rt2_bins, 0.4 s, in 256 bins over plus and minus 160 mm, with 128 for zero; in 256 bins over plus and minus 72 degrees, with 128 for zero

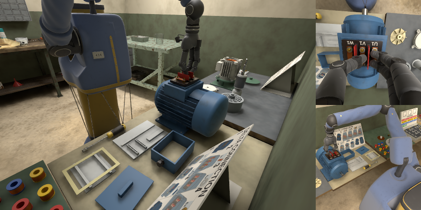R 673 197 287, -1 4 -100, -11 99 4, 8, tips 0 -16 177, 15 15 178, -15 14 178. Camera 1155 -418 534, -65 57 -51, 65 76 2

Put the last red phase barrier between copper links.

0 128 128 137 125 128 128 255 128 131 128 128 124 128 128 125 128
